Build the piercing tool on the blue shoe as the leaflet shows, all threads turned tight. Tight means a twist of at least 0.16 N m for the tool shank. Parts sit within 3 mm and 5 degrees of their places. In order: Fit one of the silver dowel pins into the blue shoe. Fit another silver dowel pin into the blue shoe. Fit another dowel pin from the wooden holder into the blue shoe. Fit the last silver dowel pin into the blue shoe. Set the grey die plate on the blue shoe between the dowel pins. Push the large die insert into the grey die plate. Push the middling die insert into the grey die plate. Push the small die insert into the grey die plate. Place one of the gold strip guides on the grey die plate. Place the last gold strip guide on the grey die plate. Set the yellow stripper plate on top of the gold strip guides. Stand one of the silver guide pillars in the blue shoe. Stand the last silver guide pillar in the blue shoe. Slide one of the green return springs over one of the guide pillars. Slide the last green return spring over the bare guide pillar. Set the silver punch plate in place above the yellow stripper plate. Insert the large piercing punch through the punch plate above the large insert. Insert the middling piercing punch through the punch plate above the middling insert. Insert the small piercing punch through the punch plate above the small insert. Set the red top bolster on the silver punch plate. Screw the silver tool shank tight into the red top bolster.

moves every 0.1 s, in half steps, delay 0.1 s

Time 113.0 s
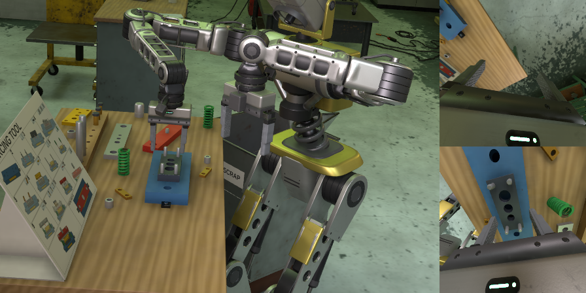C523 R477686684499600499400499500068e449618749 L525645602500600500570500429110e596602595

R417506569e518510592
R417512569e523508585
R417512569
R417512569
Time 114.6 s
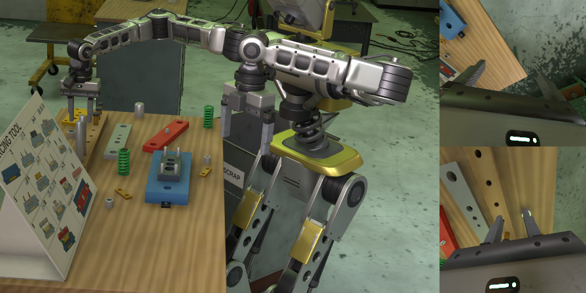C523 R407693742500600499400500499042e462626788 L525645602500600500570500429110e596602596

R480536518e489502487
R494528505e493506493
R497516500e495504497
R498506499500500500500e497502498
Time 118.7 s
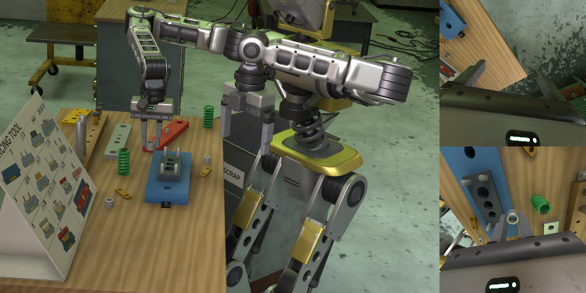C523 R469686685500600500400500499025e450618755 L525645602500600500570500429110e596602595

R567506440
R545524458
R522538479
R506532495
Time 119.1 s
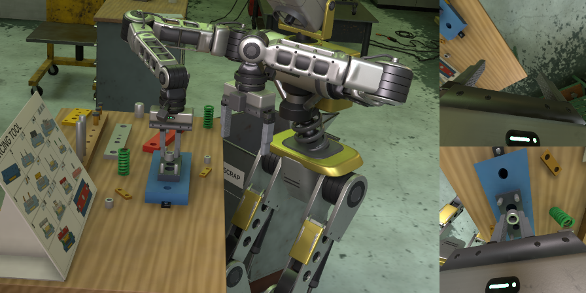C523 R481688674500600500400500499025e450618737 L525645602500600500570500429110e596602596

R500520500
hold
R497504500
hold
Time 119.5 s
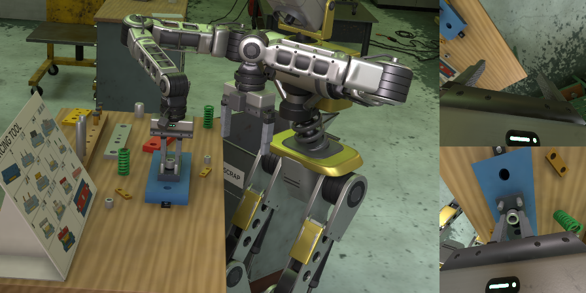C523 R482692674500600500400500499025e450620736 L525645602500600500570500429110e596602596

R500500500
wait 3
R500502500
R500506500
R500508500
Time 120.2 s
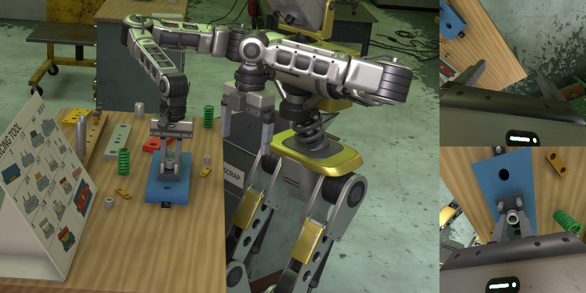C523 R482693674500600500400500499025e450620736 L525645602500600500570500429110e596602596

R501510498
R501510498
R500512500
R500512500
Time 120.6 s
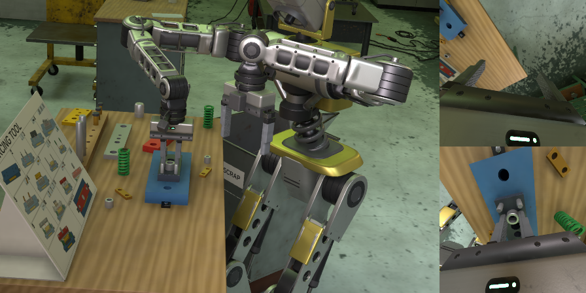C523 R482694673500600500400500499025e450621735 L525645602500600500570500429110e596602596

R500510500
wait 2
R500506500500500500510
R501504498500500500505
R501502498
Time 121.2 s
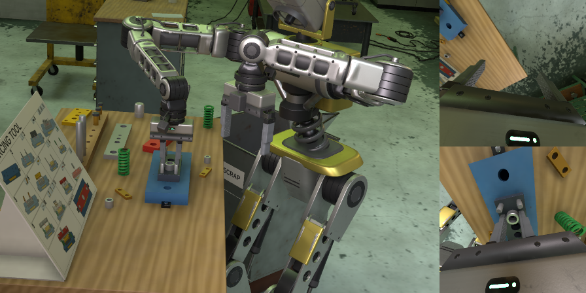C523 R482695673500600500400500499033e450621735 L525645602500600500570500429110e596602596

R500496500
R499484502
R499474502
R500478500
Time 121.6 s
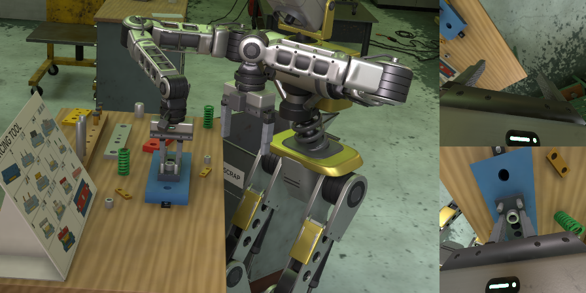C523 R482693673500600500400500499030e450621736 L525645602500600500570500429110e596602596

R500490500
R500498500
hold
R500500500500500500482
hold
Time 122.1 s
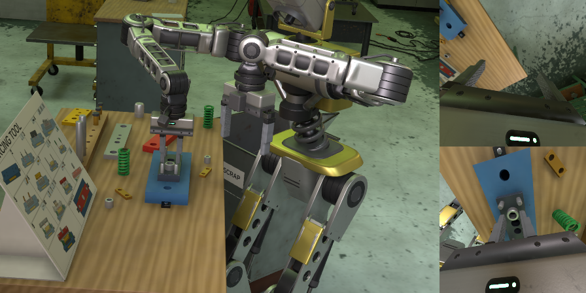C523 R482691673500600500400500499030e450620736 L525645602500600500570500429110e596602596

hold
hold
R500506500
R500516503
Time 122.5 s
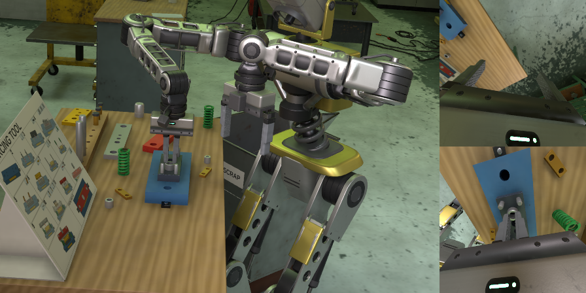C523 R482691673500600500400500499012e450620736 L525645602500600500570500429110e596602596

R500524503e501504496
R501528506
R500534507
R500540510
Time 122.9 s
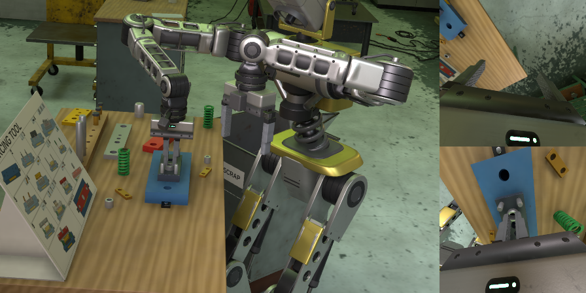C523 R482693673499600499400499499012e450620736 L525645602500600500570500429110e596602596

R500542510
R500544510
R500544510
hold
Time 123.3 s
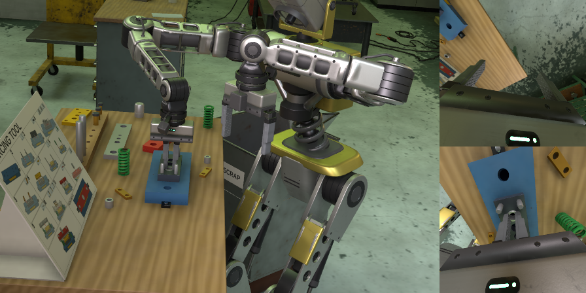C523 R482696674499600498400499499012e449622736 L526645602500600500570500429110e596602595

hold
hold
hold
R501524506
R500506500
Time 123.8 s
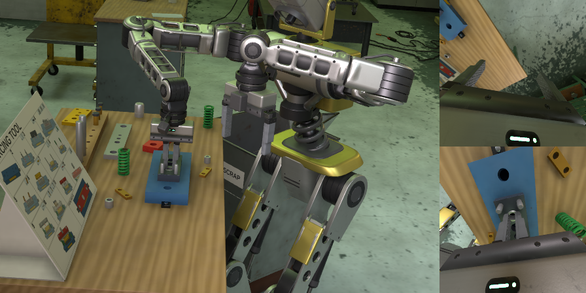C523 R482696674499600498400499499012e450622736 L526645602500600500570500429110e596603595

R500490500
R500472497
R489446487
R476434475
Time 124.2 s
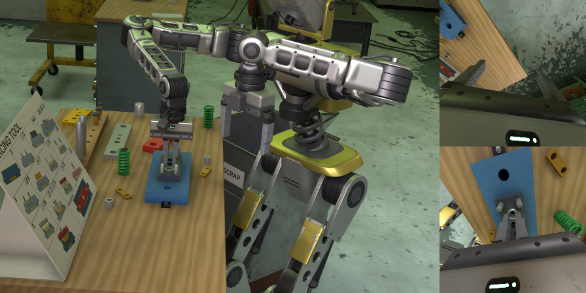C523 R481692673500600500400500499012e450621736 L525645602500600500570500429110e596603596

R453454452
R434482431e507492463
R423504421e510502448
R422510420
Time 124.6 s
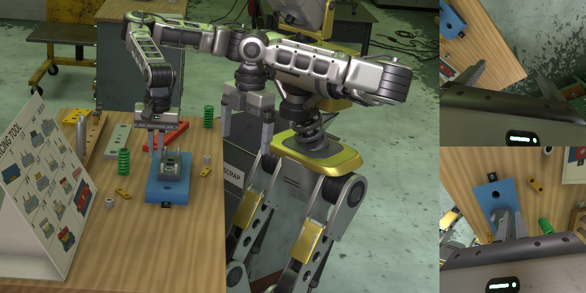C523 R470684662500600500400500499012e451617732 L525645602500600500570500428110e596602596

R422514420
R422516420499500502526
R429532427
R441548438
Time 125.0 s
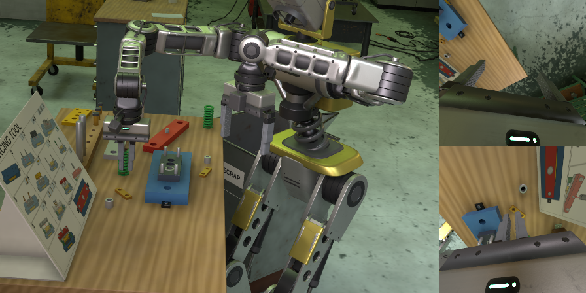C523 R454687645500600500400500499026e454620718 L525645602500600500570500429110e596602595

R462558461
R481558482
R493542495
R498524499
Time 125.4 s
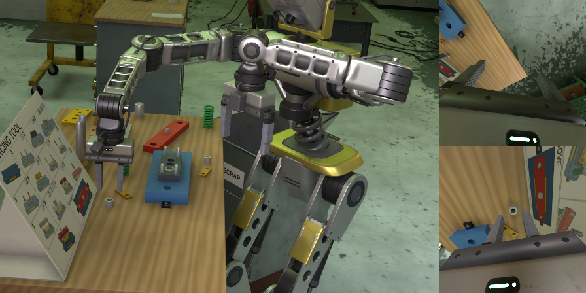C523 R447698638500600500400500499038e459628708 L525645602500600500570500429110e596602595

R500512500
R500506500500500500500
R499502502
hold
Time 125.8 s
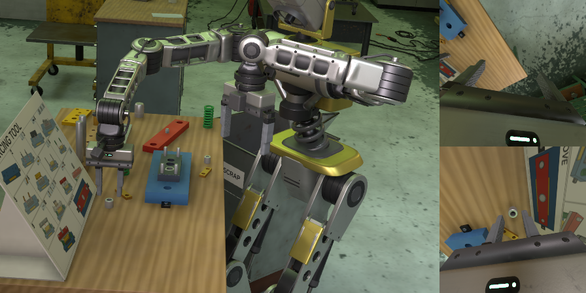C523 R447700638500600500400500499038e460629707 L525645602500600500570500429110e596602595

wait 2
R500510500
R500518500
R502526501
R502524501
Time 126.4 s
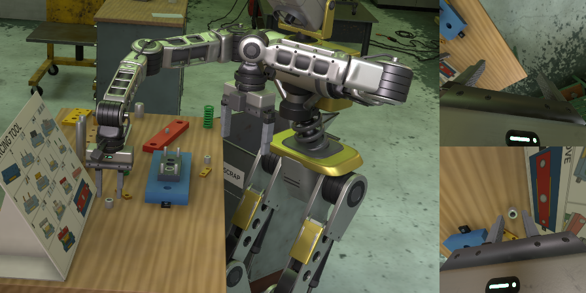C523 R447702638500600500400500499038e460630707 L525645602500600500570500429110e596602595

R500520500
R500510500
R500506500
hold
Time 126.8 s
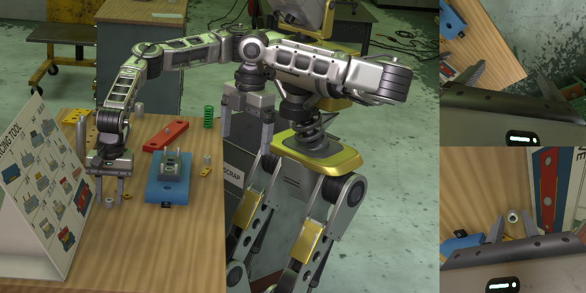C523 R447706638500600500400500499038e460633707 L525645602500600500570500429110e596602595

hold
R501500498500500500473
hold
R500500500
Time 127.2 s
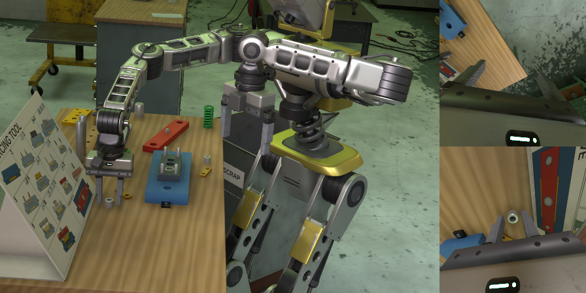C523 R447706638500600500400500499023e460633707 L525645602500600500570500429110e596602595

hold
R500498500
R500488500
R502472504
R513454516
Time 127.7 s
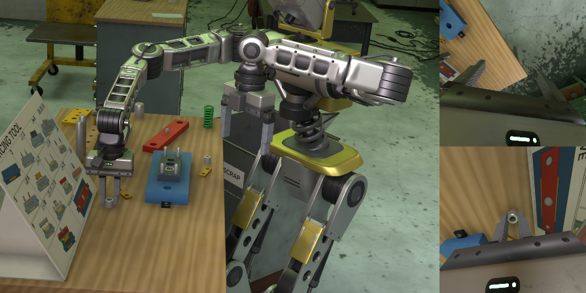C523 R447706638500600500400500499020e460632707 L525645602500600500570500429110e596602595

R526442533
R542444552
R555454568
R562462576e475462573
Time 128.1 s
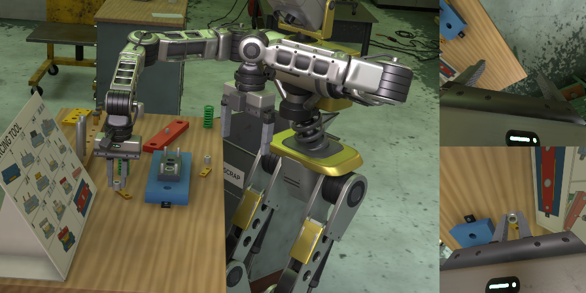C523 R452695645499600500400499499020e455625715 L525645602500600500570500429110e596602595

R564462580
R565462581
R565462581
R564462580
